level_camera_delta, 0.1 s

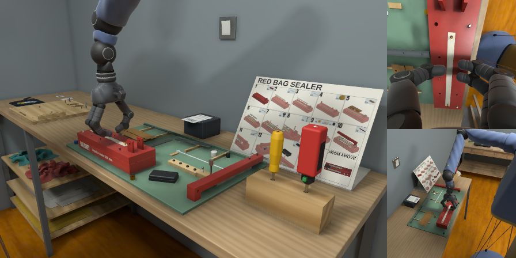R -272 309 927, 2 100 2, -70 3 -71, 22, tips 0 -23 159, 15 22 160, -15 22 160. Camera 406, 0 30 95, 100 0 0

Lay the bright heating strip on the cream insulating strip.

R501493500500500500501t500500500i500500500m500500500
